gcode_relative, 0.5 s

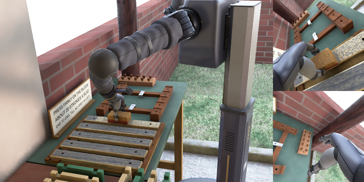R 406 -251 286, 0 0 -100, 100 0 0, 96, tips 15 -12 123, 21 106 124, 4 106 125, -13 107 122, -28 104 102. L 354 240 43, 2 1 -100, -28 96 0, 48, tips 13 -15 124, 24 -77 125, 6 -77 125, -10 -43 56, -22 -42 51. Base. Camera -423 1211 691, 52 -76 -39, -83 -55 -5

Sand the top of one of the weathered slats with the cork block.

T2 G91 G1 X-137.0 Y-39.9 Z1.0 A0.0 B0.0 C0.0 S33.0
T2 M100 (thumb) 1.0 0.1 0.1
